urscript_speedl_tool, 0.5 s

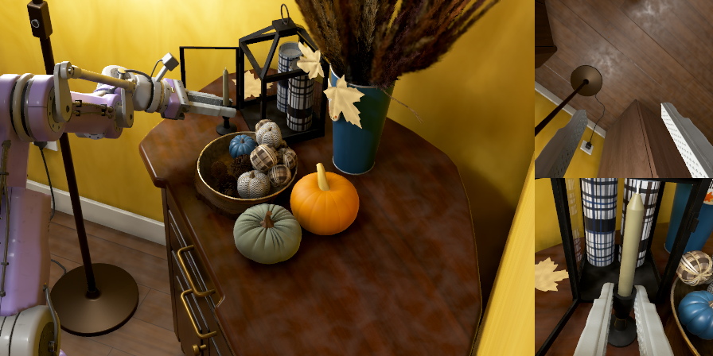R -60 1164 1400, 89 38 24, 26 0 -97, 21. L -665 974 1267, 0 100 0, -92 0 -39, 80. Camera 1235, 1 70 72, 100 -2 0

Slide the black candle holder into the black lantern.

speedl(in_tool([0.025, -0.005, 0.081, 0.00, 0.00, 0.00]), a=5) # right
rq_move(255) # right
speedl(in_tool([0.000, 0.000, 0.000, 0.00, 0.00, 0.00]), a=5) # left
rq_move(0) # left
